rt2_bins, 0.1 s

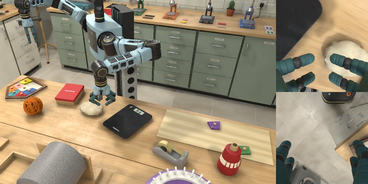R 469 -219 217, 0 0 -100, 0 100 0, 112, tips 19 -66 131, 19 66 131, -19 66 131, -19 -66 131. L 230 493 68, -2 -6 -100, 92 -40 1, 23, tips 18 20 109, 19 -19 109, -19 -19 109, -19 20 109. Base. Camera 507 1454 851, -36 -73 -58, -89 45 0

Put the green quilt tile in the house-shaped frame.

0 128 128 128 128 128 128 0 128 128 128 128 128 128 128 128 128 128 128 128 115 145 127 129 127 140 203 128 128 128 128 128 128 128 128 128 128 128 128 128 128 128
